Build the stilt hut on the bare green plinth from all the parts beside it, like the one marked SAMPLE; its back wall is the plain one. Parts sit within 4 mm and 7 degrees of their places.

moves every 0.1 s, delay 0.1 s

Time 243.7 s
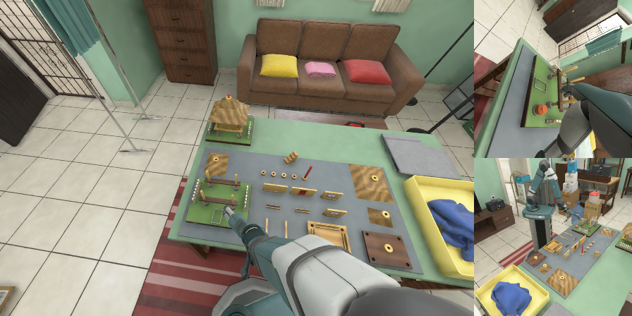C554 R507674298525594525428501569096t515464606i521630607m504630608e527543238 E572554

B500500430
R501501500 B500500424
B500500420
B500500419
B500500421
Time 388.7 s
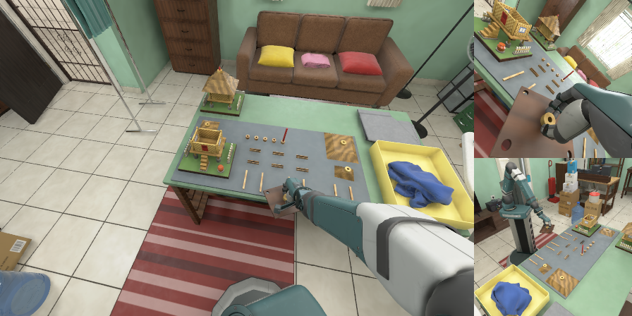C554 R548665322500600500508500600019t515529624i524564625m507564625e545543241 E572554

B500500495
B500500485
B500500473
R502501499 B500500462
B500500452
R501501500500500500500 B500500443
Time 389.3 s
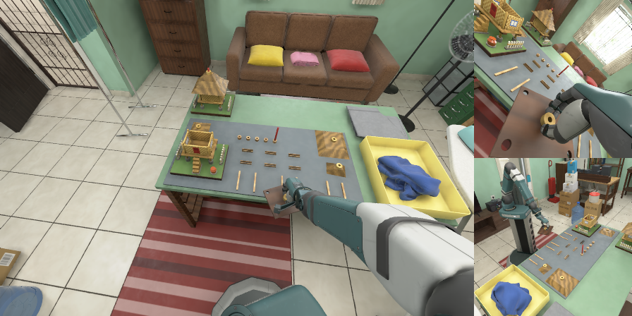C554 R548665322500600500508500600019t515529624i524564625m507564625e546543241 E572554

B500500435
Rt502514496i498492498 B500500428
R501500499 B500500422
B500500418
B500500416
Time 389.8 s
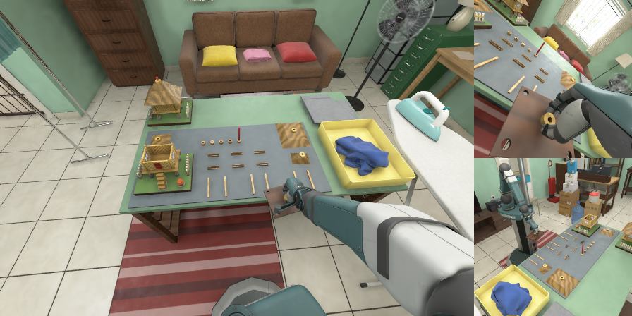C554 R548665322500600500508500600019t516529624i524564625m507564625e546543241 E572554

R500501500 B500500416
B500500417
B500500418
B500500422
B500500428
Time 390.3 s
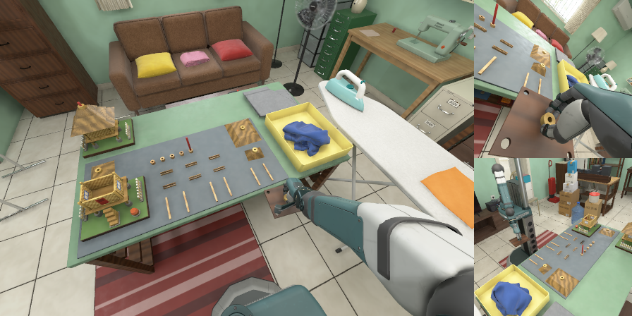C554 R548665322500600500508500600019t516529624i524564625m507564625e547543240 E572554

B500500435
B500500443
B500500452
R500501500 B500500462
R499501500 B500500473
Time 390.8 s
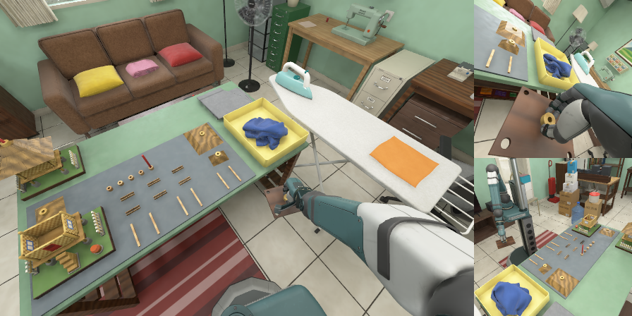C554 R548665322500600500508500600019t516529624i524564625m507564625e545543241 E571554

B500500484
R499501500 B499500494
B495500500
B489500502
B482500503
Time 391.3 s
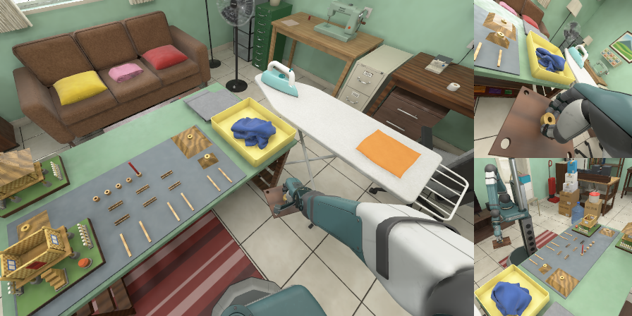C554 R548665322500600500508500600019t516529624i524564625m507564625e545543241 E571554

B475500503
B468500503
B461500504
B455500505
B450500505
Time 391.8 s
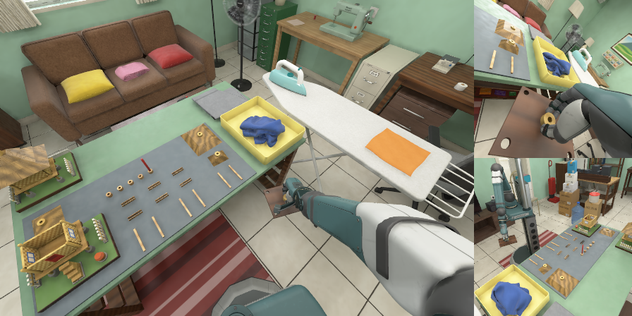C554 R548665322500600500508500600019t516529624i524564625m507564625e545543241 E571554

B445500506
B441500506
B436499507
B432499507
B429499506
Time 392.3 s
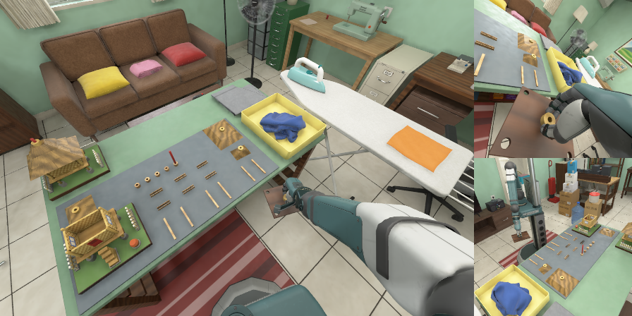C554 R548665322500600500508500600019t516529624i524564625m507564625e545543241 E571554

B426500505
B424500506
B423499508
Rt500514496m499494498 B423499509
B423499507
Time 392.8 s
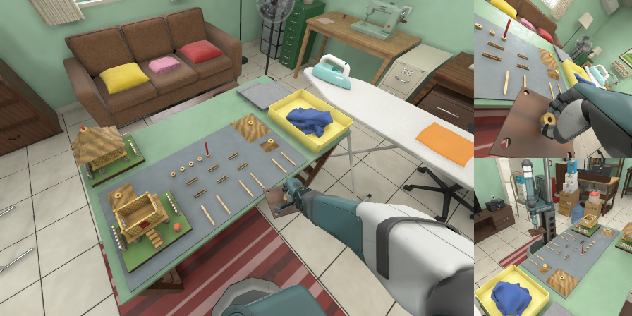C554 R548665322500600500508500600019t516529624i524564625m507564625e545543241 E571554

B423500505
B425500506
B426499507
B429499508
B432499506
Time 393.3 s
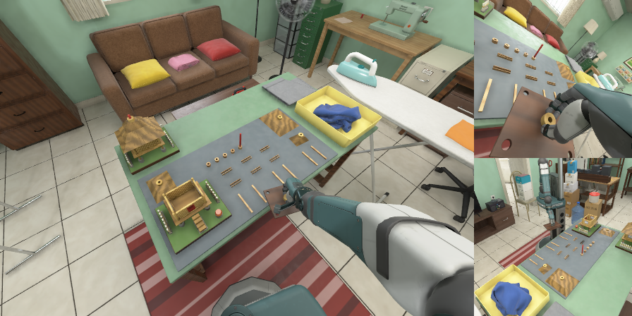C554 R548665322500600500508500600019t515530624i524564625m506564625e542543240 E572554

B436500505
B440500505
B445500505
B451500505
B456500505
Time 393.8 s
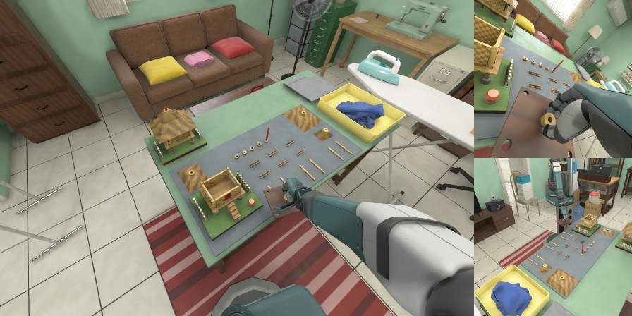C554 R548665322500600500508500600019t515530624i524564625m506564625e546543241 E572554

B462500504
B468500504
B475500502
B482500502
B489500501
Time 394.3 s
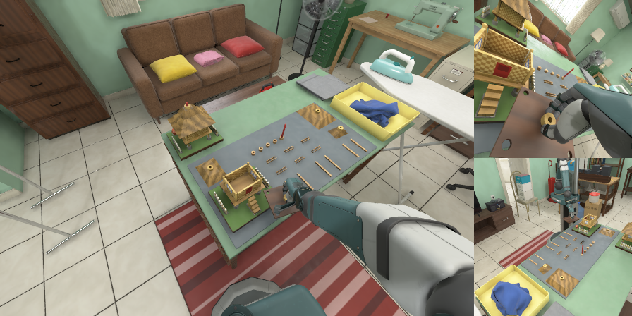C554 R548665322500600500508500600019t515530624i524564625m506564625e545543241 E572554

hold
hold
hold
hold
hold
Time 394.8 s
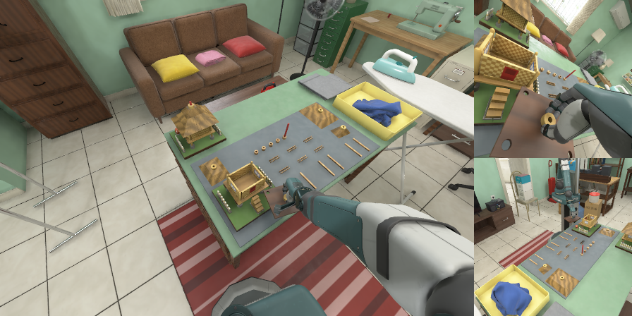C554 R548665322500600500508500600019t515530624i524564625m506564625e545543241 E571554

R497496501500499500500
R494490503
R487479507500497500500
R479472511500495500500
R469471517500493500500
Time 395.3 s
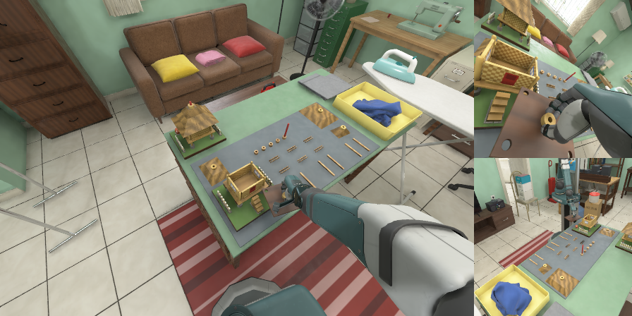C554 R544659324500600500505500600019t515530624i524564625m506564625e544540237 E572554

R460476521500491500500
R453485525501490500500
R450494526501490500500
R451499525501491500500
R454501524501491500500
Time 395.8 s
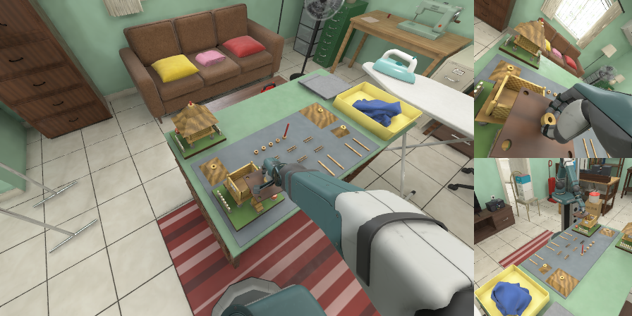C554 R523650336500600500488500599019t515530624i524564625m506564625e537543241 E572554

R463504519501494500500
R473508513500496501500
R485511506
R493512501
R498508500501499500500
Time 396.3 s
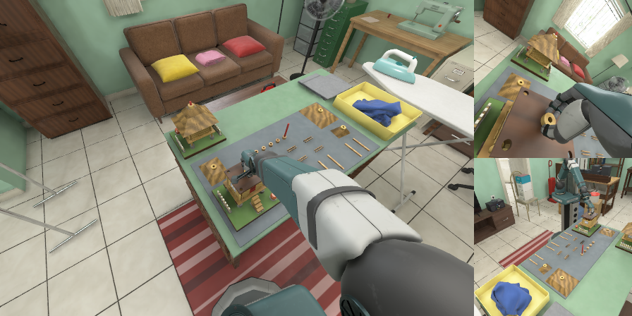C554 R510652343500600500480500598019t515530624i524564625m506564625e533547247 E572554

R499505500
hold
hold
hold
R500501500
R500503499
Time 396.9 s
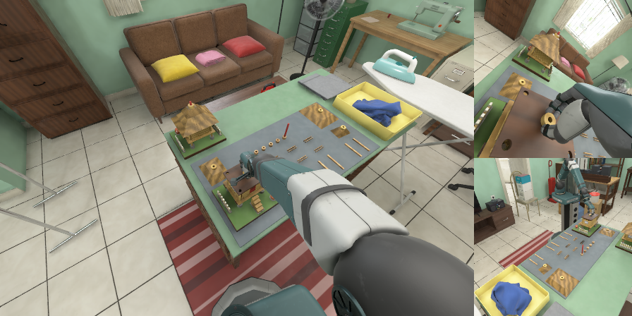C554 R509655343500600501479499598019t515530624i524564625m506564625e532548248 E572554

R501505499501501501500
R501506499
R500506500
R500506500
R500506500
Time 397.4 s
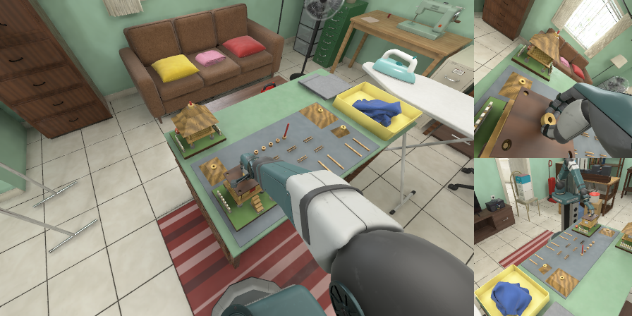C554 R509657343499600502480498598019t515530624i524564625m506564625e532548249 E572554

R500505499
R500504499
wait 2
Rt501510497i499494498m500495498
Rt500503499i500498499m500498499
Rt500499500i500501500m500501500
Rt500497500i500503500m500503500
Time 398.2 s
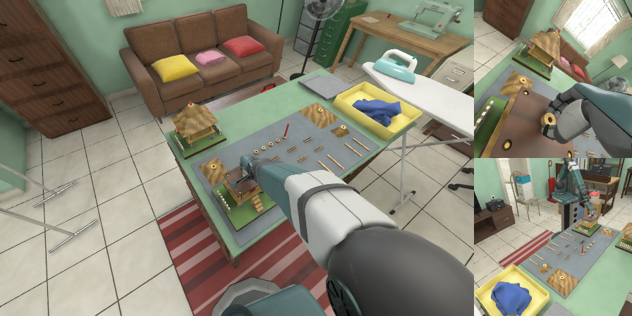C554 R509658343499600502480498598021t514529624i524564625m506565625e532549250 E572554

Rt500495500i500505500m500505500
Rt500489500i500512500m500511500
Rt501488500i500509500m501508500
Rt501488501
Rt501491501
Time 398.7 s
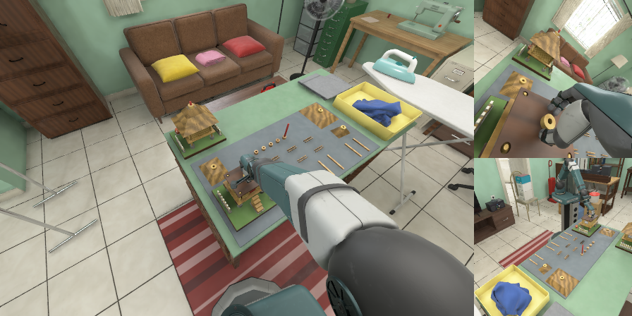C554 R509658343499600502480498598041t515519624i524575625m506575625e532549250 E572554

hold
R500501500
R500497500t501498500
R501492500t501500500
R504484503t500504500
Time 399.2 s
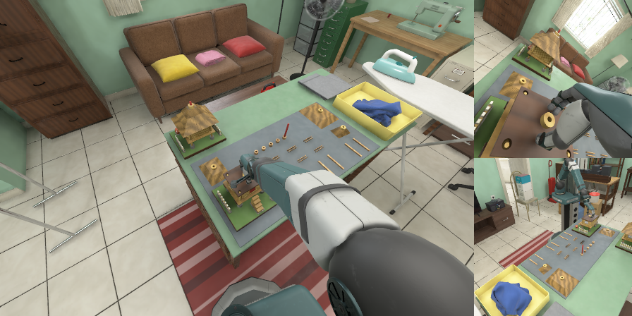C554 R509657343499600502480498598048t515513624i524576625m506575625e532548249 E572554

R509480506500502500500t500505500
R517485513500504500500
R526495519500505500500
R534503526500507500500
R539507530500508500500t499501500
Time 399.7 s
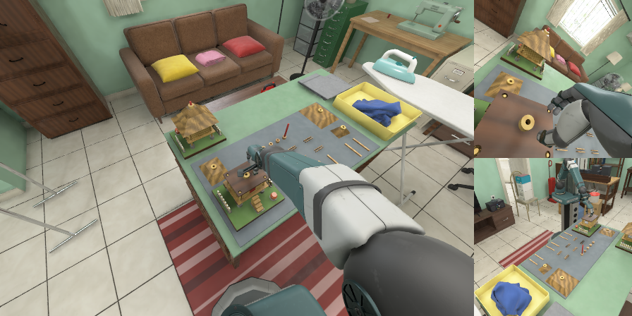C554 R517651349500600502486498599043t516517624i524576625m506575625e535548249 E572554

R542508531501508500500
R543508531501508500500
R543508531501507500500
R542508530500507500500
R539507527500506500500
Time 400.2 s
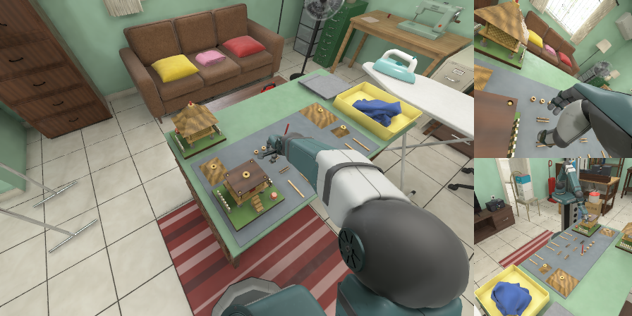C554 R538654365500600502500498600043t515518624i524576625m506575625e541556259 E572554

R533506523501505500500
R523505516501503500500
R515503510501502500500
R507501505
R503501501
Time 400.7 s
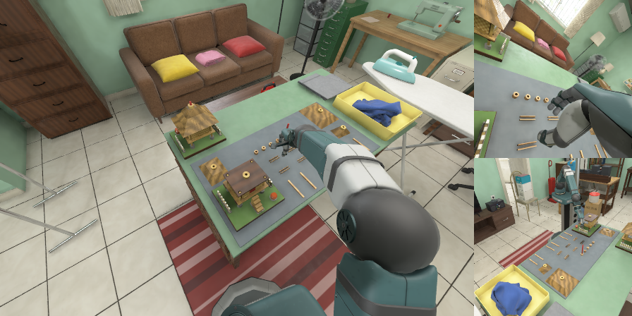C554 R550656374500600502507498600043t515518624i524576625m506575625e547563266 E572554

hold
R501501500500500500500
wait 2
R500501499
Rt500497501i499504501m500496498
Rt500488502i497514502m499481487
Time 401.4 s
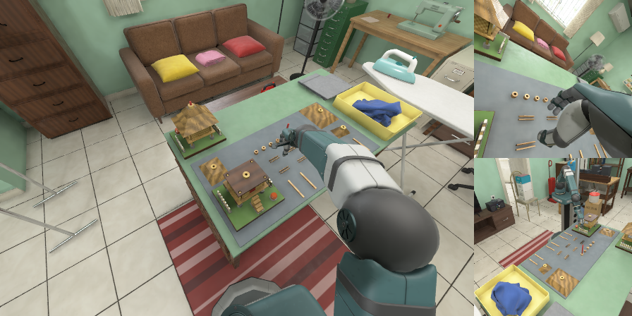C554 R551656374500600502507498600043t515518624i524576625m506575625e547564267 E572554

Rt500478500i495522500m499473471
Rt500475498i493520498m500475457
Rt500481497i494516497m501487468
hold
Rm500499493
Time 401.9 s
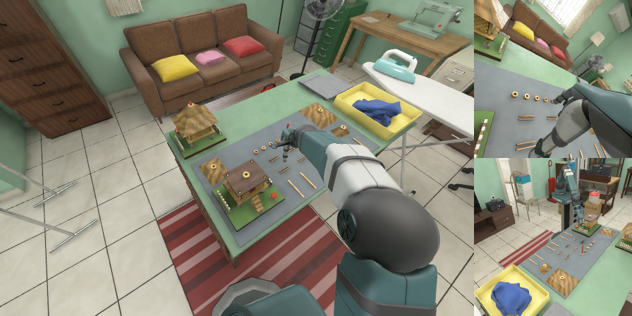C554 R551656374500600502507498600069t515490624i516603624m506544580e547564267 E572554

Rm500500495
hold
B507500505
B518500512
B532501522
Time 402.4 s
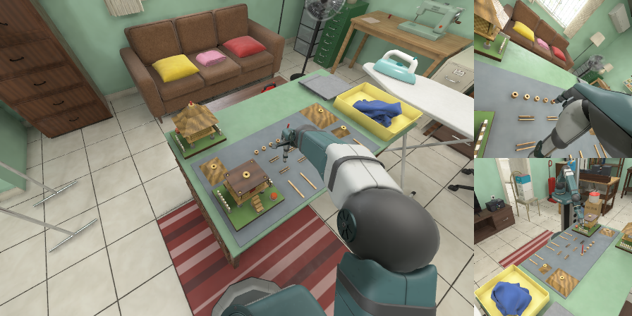C554 R551656374500600502507498600072t515488623i515605624m506544575e547564266 E572554

R501502501 B544501530
B554502536
B561502541
B565503544
B567503545
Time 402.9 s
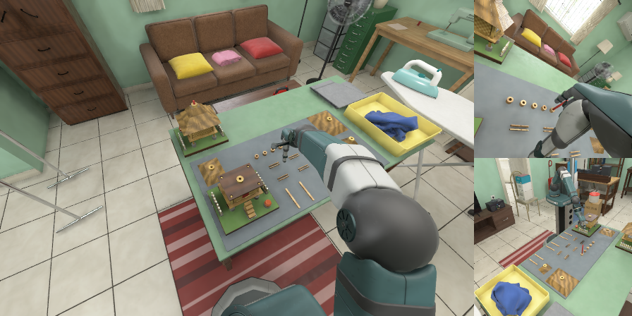C554 R550656374500600502507498600072t515488623i515605624m506544575e545564265 E572554

B566503544
B561502540
B554502536
B543501529
B532501522
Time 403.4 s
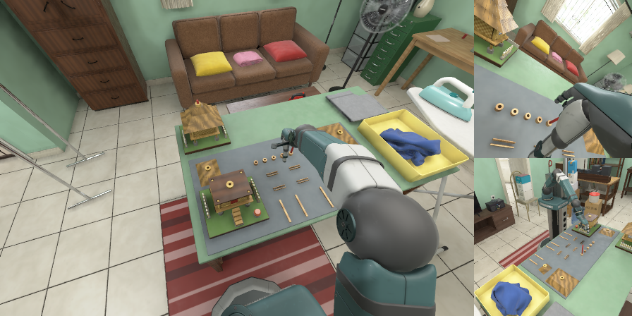C554 R550656374500600502507498600072t515488623i515605624m506544575e546564266 E571554

B518501512
R500500499
hold
hold
hold
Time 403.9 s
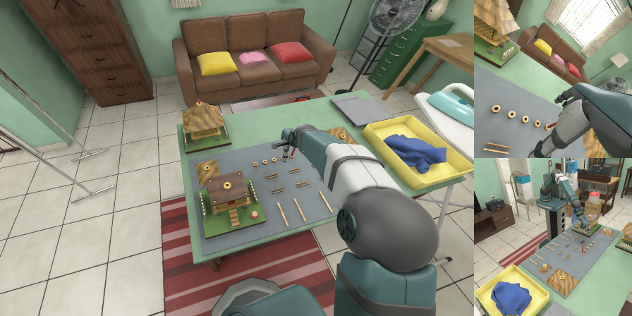C554 R551656374500600502507498600072t515488623i515605624m506544575e547564267 E572554

hold
hold
B500500500
Rt501510502i500490502
R501501500t501516502i500483502
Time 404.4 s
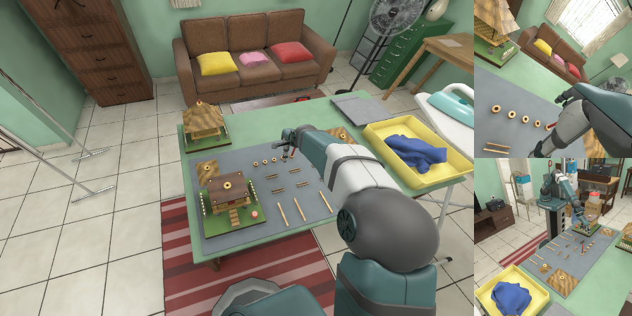C554 R551656374500600502507498600071t515488623i515605624m506544575e547564267 E572554

R502501501t500515501i500484501
R503502503t500510500i500489500
R505503504500501500500t500509500i500489500
R507503505t500511500i500488500
R508503506501501500500t500510500i500489500
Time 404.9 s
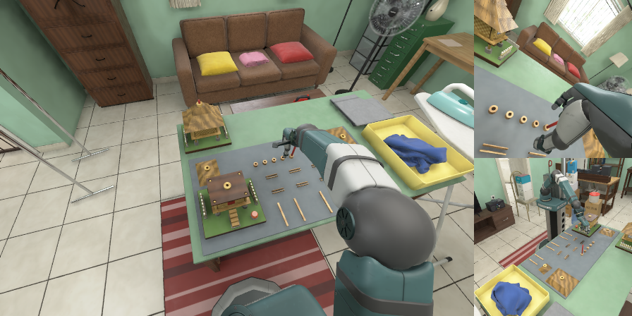C554 R552657375500600502508498600039t516508625i515582626m506544575e547565267 E572554

R510504508501501500500t500509500i500488500
R511505510501502500500t500509500i500494500
R513504512501502500500t500509500i500495500
R515505513501502500500t500502499i500495499
R517505514501502500500t500506498i501489498m500500498
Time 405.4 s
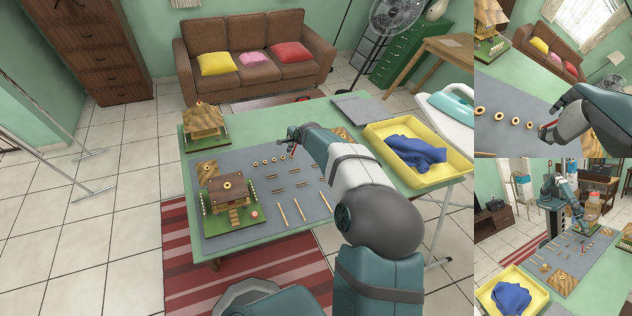C554 R558658381500600504511496599018t516523625i515569626m506543574e550570271 E572554

R517506514501502500500t500503499i500497499m500500499
R516506514501502500500t500509499i500494499m500500498
R516505514501502500500t500501501i499505501m500500501
R516505513501502500500
R515505512501502500500
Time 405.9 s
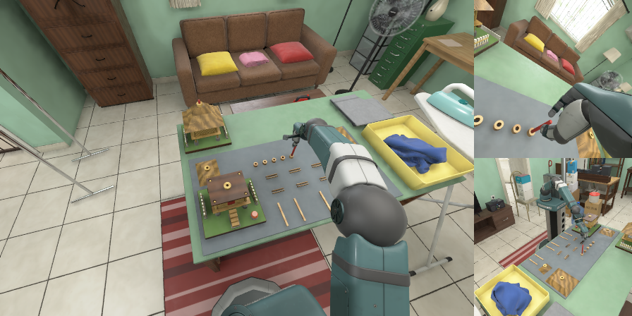C554 R566661388501600504515496599011t515528624i515564625m506543573e553577275 E572554

R512505510
R511504509501501500500t500499500
R509504507501501500500
R507505506501501500500
R505506504
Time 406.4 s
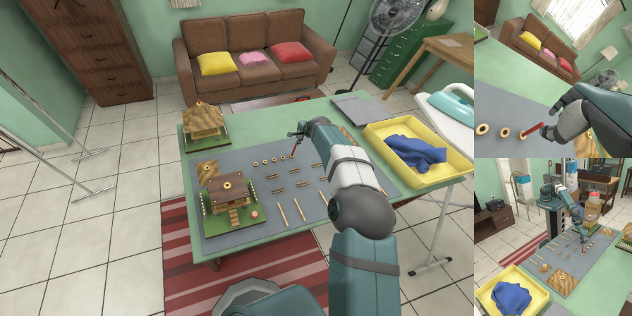C554 R571663393501600505517495598014t515526624i515567625m506543574e555585278 E572554

R503507502
R502508501
R501507500
R500506500
R500504500
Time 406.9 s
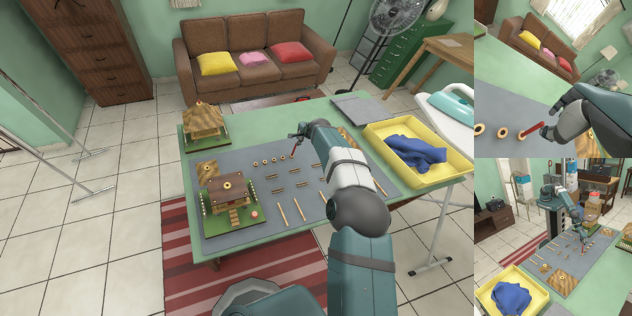C554 R573666394501600506517494598014t515526624i515567625m506543574e556588279 E572554

R500503500
hold
hold
hold
R500504499
R500509499
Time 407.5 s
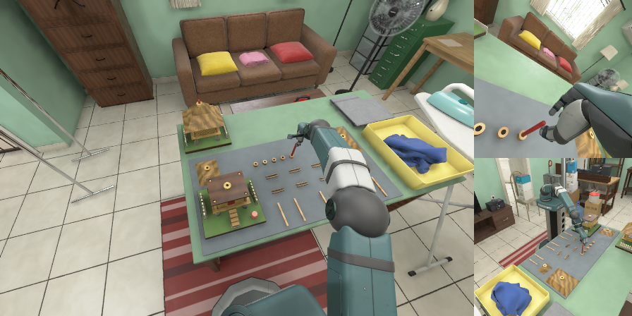C554 R573667394501600506517494598014t515526624i515567625m506543574e556589280 E572554

R500515499
R500518499
R500515499
R500511500
hold
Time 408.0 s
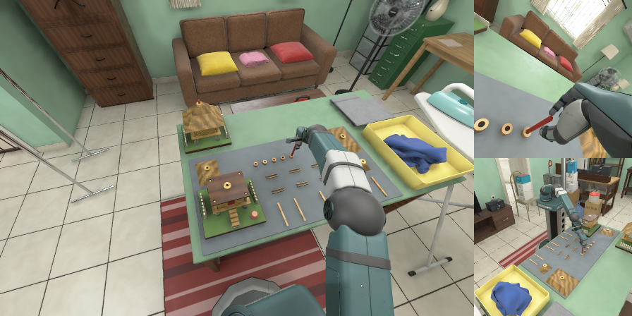C554 R572673394501600506517494598014t515526624i515567625m506543574e556591280 E572554

hold
hold
Rt500505500i500495500
hold
Rt500505500i500495500
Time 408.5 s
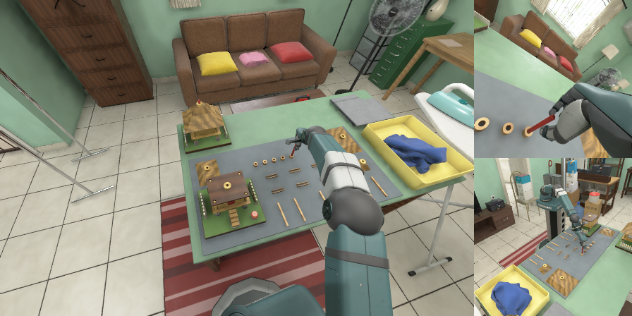C554 R572674394501600506517494598011t515528624i515565625m506543574e556592281 E572554

Rt500505500i501495500
Rt500504500i501495500
Rt500504500i501495500
Rt500505500i500495500
Rt500505500i500495500
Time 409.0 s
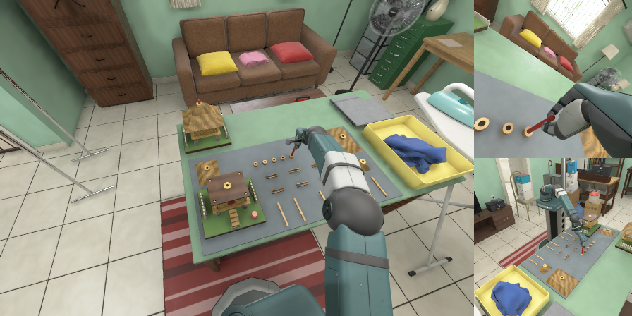C554 R572674394501600506517494598001t516534625i516558626m506543574e556592281 E572554

Rt500502499i500497499
Rt500505498i501494497m500500499
Rt501510496i502490496m500500497
hold
Rt501511497m500500497
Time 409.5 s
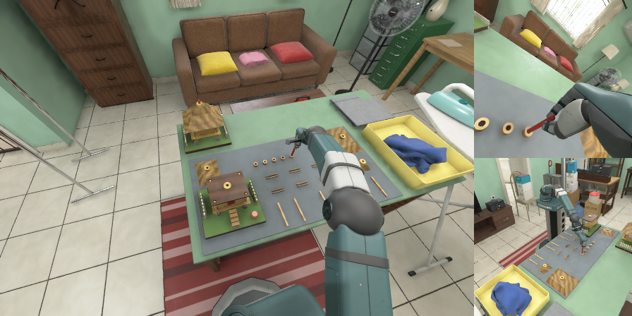C554 R572674394501600506517494598000t515536624i516556625m506544572e556592281 E572554

Rt501510497m500500497
Ri501490496m500500497
Rm500500497
hold
R500498500m500500497
R500492500
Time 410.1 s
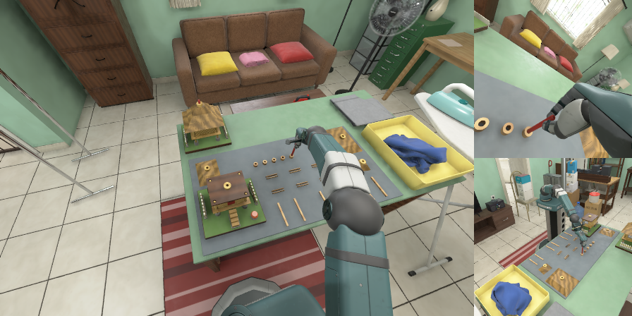C554 R572674394501600506517494598000t515536624i516556625m506544568e556592281 E572554

R498482498m500500497
R496471496500499500500
R488466491500498500500
R477469482500497500500m500501498
R467474474500496500500
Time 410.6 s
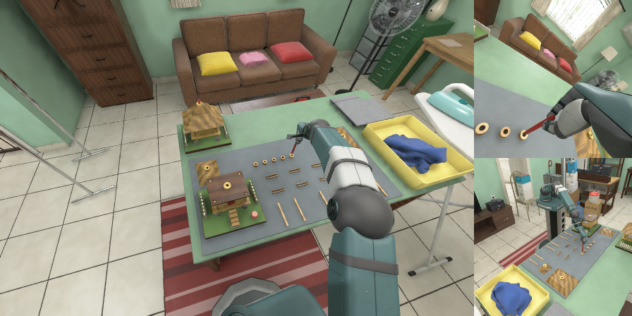C554 R570663392501600506516494599000t515536624i516556625m506544564e555584278 E572554

R461476470500495500500
R459478468499494500500
R457478468499494500500
R457478468499494500500
R456478467499493500500
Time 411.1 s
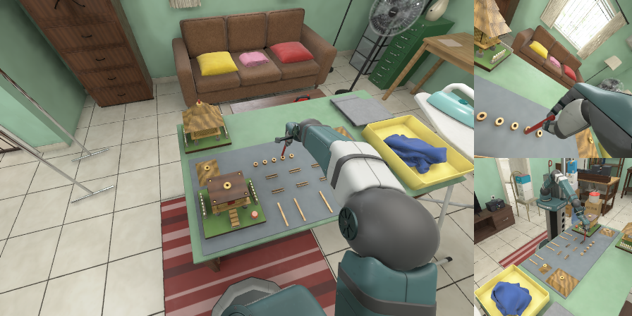C554 R552650377501600507507493600000t515536624i516556625m506545563e547563266 E572554

R456479467499493500500
R456479467499493500500
R456479468499493500500
R456478468499492500500
R455479467499492500500
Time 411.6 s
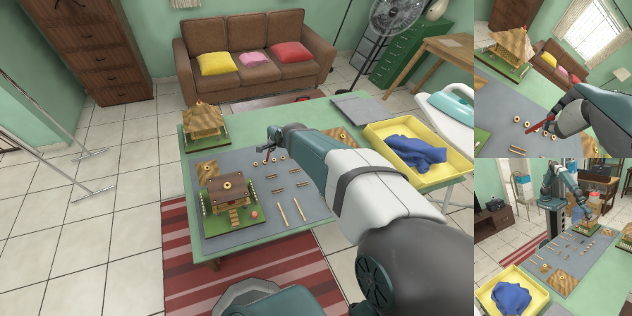C554 R530639361500600507495493600000t515536624i516556625m506545563e540549251 E572554

R454481467499491500500
R454483466499491500500
R453484466499491500500
R454486466499491501500
R455489467499491500500
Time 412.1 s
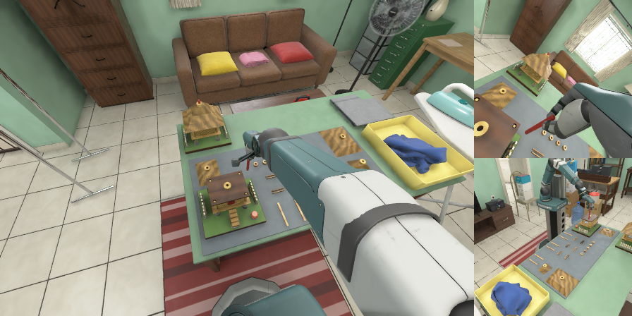C554 R509629344499600506479494598000t515536624i516556625m506545563e535540236 E572554

R461496472499492500500
R470505479499493500500
R481511487
R490514494
R496512498
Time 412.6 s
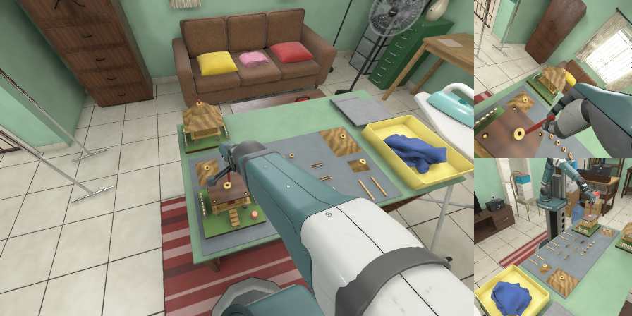C554 R493628332498600505467495594000t515536624i516556625m506545563e532538229 E572554

R498508499500500500500
hold
hold
hold
R499503500
